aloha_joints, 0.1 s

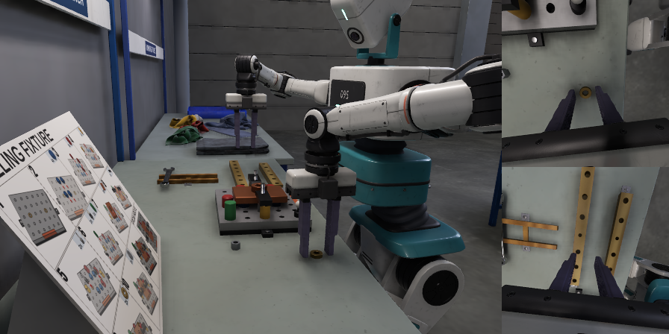R joints 95 71 -77 124 -79 104 -32, 352 -304 128, 0 0 -100, -100 7 0, 39. L joints 116 68 -124 138 -91 77 159, 302 261 17, 0 0 -100, -100 -3 0, 43. Torso joints 332. Base. Camera 575 950 372, -18 -95 -25, -98 19 2
[2.027, 1.192, -2.159, 2.417, -1.581, 1.341, 2.776, 0.33, 1.660, 1.244, -1.343, 2.169, -1.371, 1.811, -0.552, 0.31, 0.332, 0.000, 0.000, 0.000]

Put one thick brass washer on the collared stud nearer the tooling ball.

[2.014, 1.192, -2.158, 2.420, -1.595, 1.335, 2.782, 0.33, 1.659, 1.245, -1.343, 2.168, -1.371, 1.811, -0.552, 0.31, 0.332, 0.000, 0.000, 0.000]
